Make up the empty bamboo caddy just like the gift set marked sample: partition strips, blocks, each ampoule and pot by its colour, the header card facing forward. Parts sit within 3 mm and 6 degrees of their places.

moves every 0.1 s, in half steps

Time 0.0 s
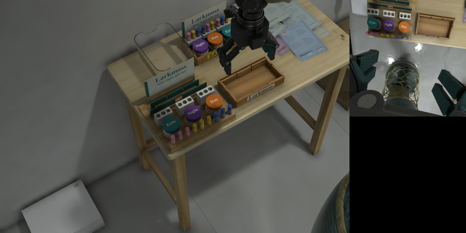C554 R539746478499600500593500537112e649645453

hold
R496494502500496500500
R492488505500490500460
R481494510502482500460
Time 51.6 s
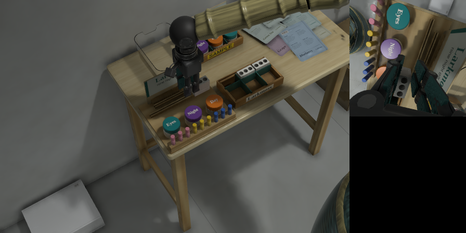C554 R501796501499600501449499586025e614707497

R588504554e583494526
R586504554e579496522
R577504549e572500519
R564508540
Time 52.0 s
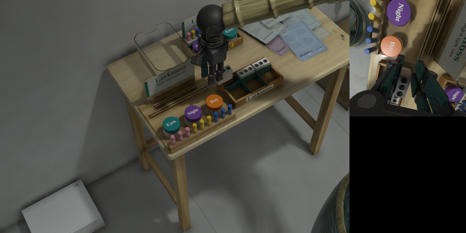C554 R519797512499600500449499586025e632706503

R543512526
R521514512
R507510505
R500506502
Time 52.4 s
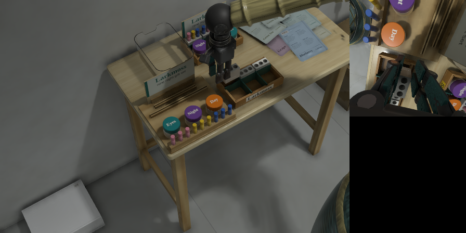C554 R523800515500600500449500586025e637707504

hold
R500500498
hold
hold
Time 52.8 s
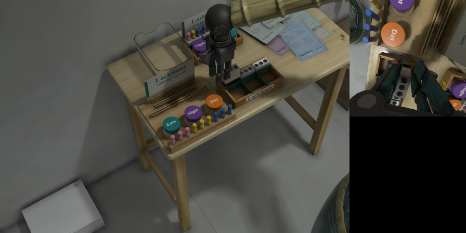C554 R523800515500600500449500586025e637707504

R500508500498498500500
R500518500
R500518500500500498500
R500512498
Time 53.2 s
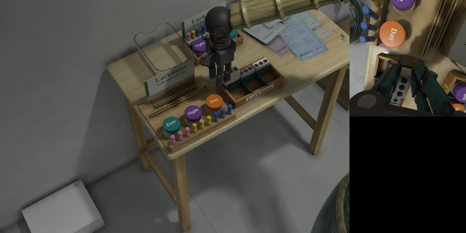C554 R523803515501600500448501585025e637708504

R500510498
R500510500
R500510500
R500512500e503512506
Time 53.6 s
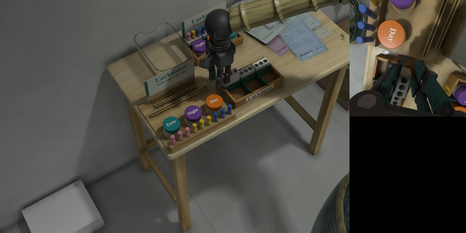C554 R523806514501600500448501586025e636709504

R500518500
R500524500
R500524500
R500520498
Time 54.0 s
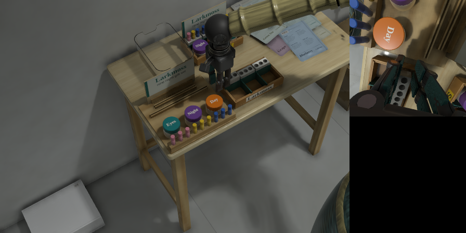C554 R523811515501600500448501586025e635712505

R500512500
R500504500
hold
hold
R500500500500500500510
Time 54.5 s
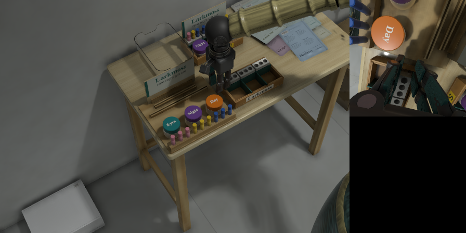C554 R523812515501600500448501586025e635712506

R500500500500500500508
hold
hold
R500496498
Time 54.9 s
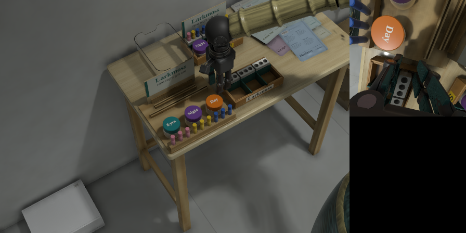C554 R523812515501600500448501586033e635713506

R500484498500500502500
R498472496498500504489
R494464482493500511500e524498504
R488466463490500517500e537506508
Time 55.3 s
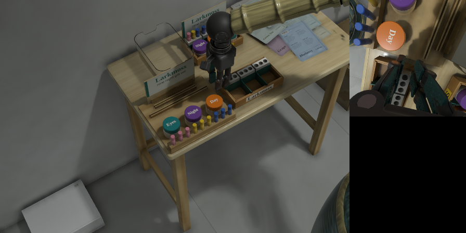C554 R522807513497600498448500586022e638711506

R484470443486500523500e541510510
R479472432483500528500e543516512
R476476424481500530500e544524514
R476478424481500530500e542530514
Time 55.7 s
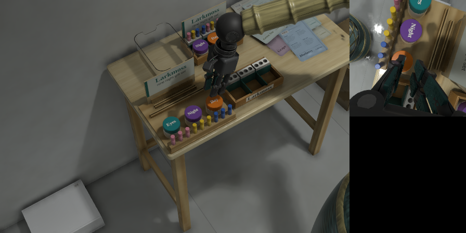C554 R518801499477596487448500585022e647714508

R476478424481500530500e535532513
R476480424481500530500e531536513
R479484432482500526500e527534511
R482492440486500523500e519534510
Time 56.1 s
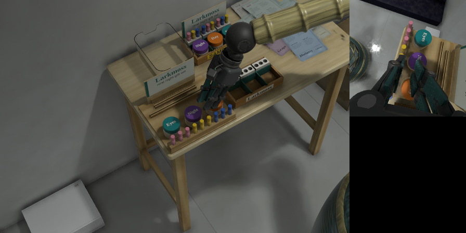C554 R513796483458587475448500586022e653720510

R486502457490500517500e513530509
R494512479493500511500
R497510492
R500506496498498502500
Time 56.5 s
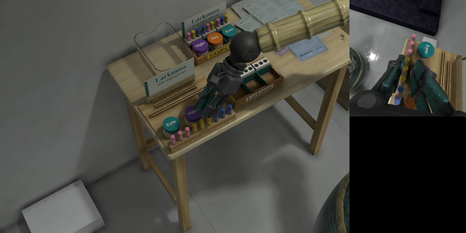C554 R511798477451582471448499586022e655724511

hold
R500500500
R500500500
R500510500
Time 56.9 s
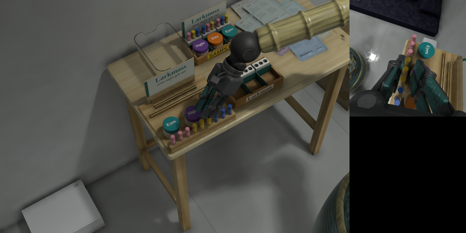C554 R511798477451582470448499585022e656725512

R498522502
R498528502498502498500
R500530500
R500526498500500500500
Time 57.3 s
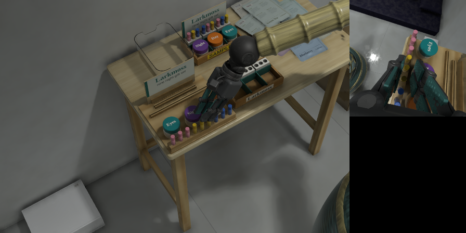C554 R511803478451582470448500586022e654727512

R500518498
R500508500
hold
R500500500500500500486
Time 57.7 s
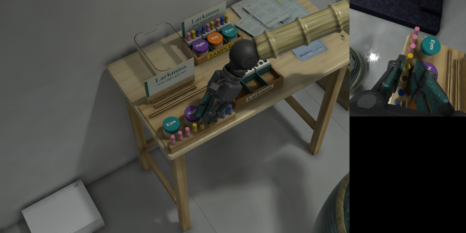C554 R511806478451582470448500585022e654728512

hold
hold
hold
R500498500
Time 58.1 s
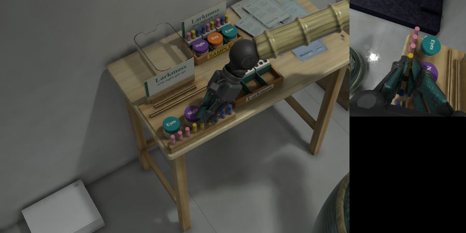C554 R511806478451582470448500585012e654728512

R500486500500500500496e502500500
R500472500e508494499
R500462500e506486497
R500456500e506480495
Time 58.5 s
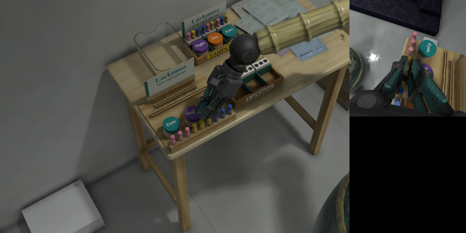C554 R511801478451582470448500586012e655727512

R502442504e512476495
R509428511e521474494
R523426528e536478494
R537440545e548486495
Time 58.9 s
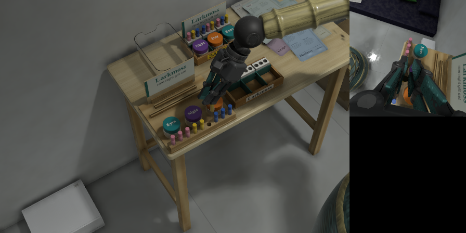C554 R514787481451582470448500586012e660721511

R549462563e558502498
R560488574e566520501
R564504580e566528501
R564510580e564530500
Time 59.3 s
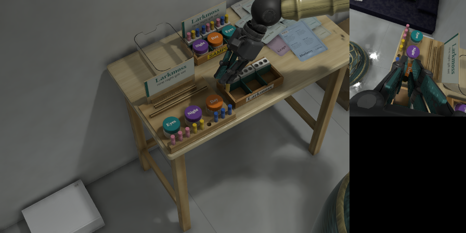C554 R528782498451582470448500585012e674724511

R564512580e560530498
R564512580e558526496
R565512582e554524495
R564514580e552522493
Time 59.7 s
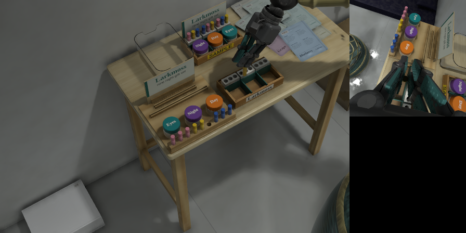C554 R543785516451582470448500585012e687730510

R566514582e546524493
R564512578e540522494
R558514573e535516492
R548516561e524518496
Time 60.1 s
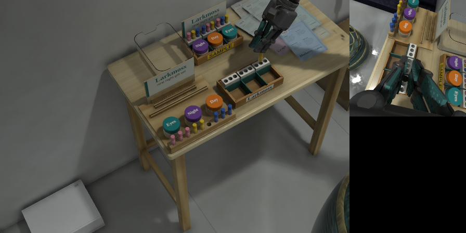C554 R555788531451582470448500585012e696735508

R532518541
R516516520
R505512506
R500506500
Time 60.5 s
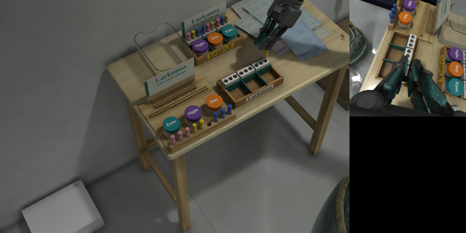C554 R560791537451582470448500585012e699738508

R498504498
hold
hold
R500498500
R500500500
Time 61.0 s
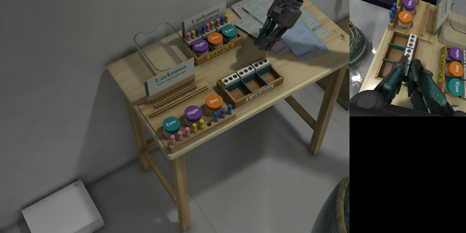C554 R560792537451582470448500586012e699738508

R500508500500502500500
R502518500
R502518500
R500512500
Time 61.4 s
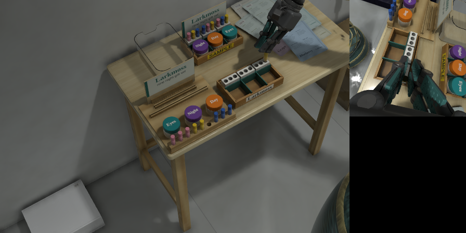C554 R560795537451582470449500586012e699739508

R500510500
R500512500
R500518500
R498524498
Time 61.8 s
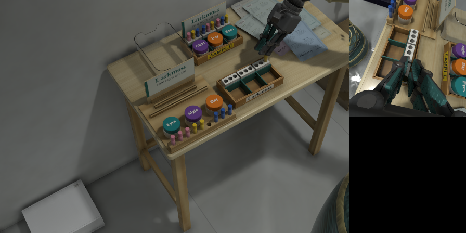C554 R560798537451582470449500586012e699740508

R498524498
R500520500
R500512500
hold
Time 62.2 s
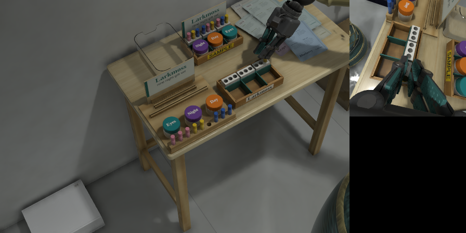C554 R560802537451582470449500586012e699741508

R500500498
hold
R500500500500500500510
R500500500500500500508
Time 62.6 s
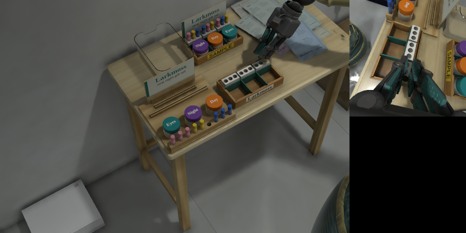C554 R560802537451582470449500586012e699741508

hold
hold
R498496500
R498484500e500498500
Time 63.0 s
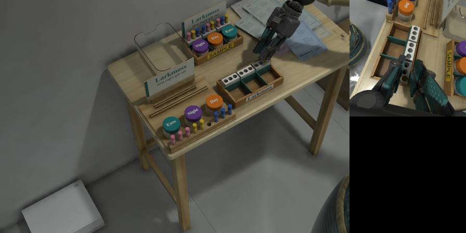C554 R560802537451582470449500586020e699741508

R498470496e504492498
R492466485500500500503e500484498
R481470470e492486501
R465480447e482486504
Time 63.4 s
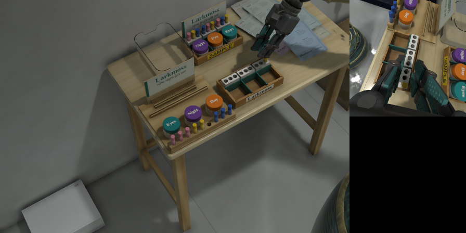C554 R557795532451582470449500586023e698739508

R453492428e478484504
R447496417e472482505
R445498413e463486508
R443498413e461484508
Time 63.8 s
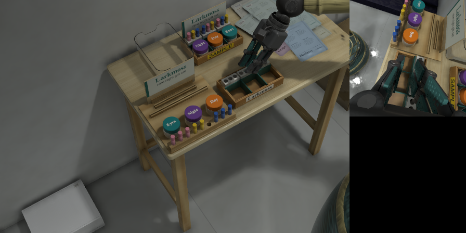C554 R545794515451582471449500586023e692735509

R443500411e455484509
R445500411500498500500
R445500415
R450504423
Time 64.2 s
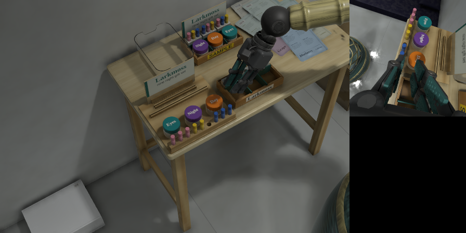C554 R533795496451582470448500586023e681730511

R459506436e458490504
R474512458
R486518477
hold
